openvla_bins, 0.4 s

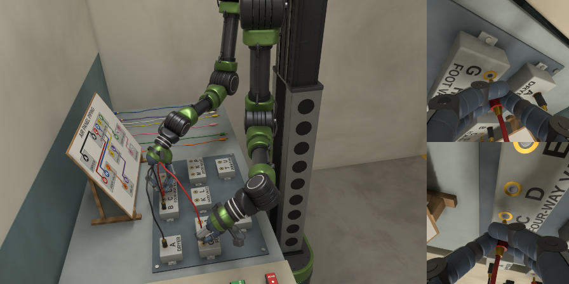R -183 162 1136, 5 100 -1, 93 -4 37, 0, tips 0 -9 144, 12 -1 144, -12 15 147. L -24 275 947, -44 60 66, -76 15 -64, 0, tips 0 10 145, 12 2 143, -12 -13 147. Base. Camera 822, -6 -84 -54

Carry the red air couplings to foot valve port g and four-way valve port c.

128 134 132 128 128 128 0 128 128 128 128 128 128 128 128 128 128 134 132 128 128 128 0 128 128 128 128 128 128 128 128 128 128 128 128
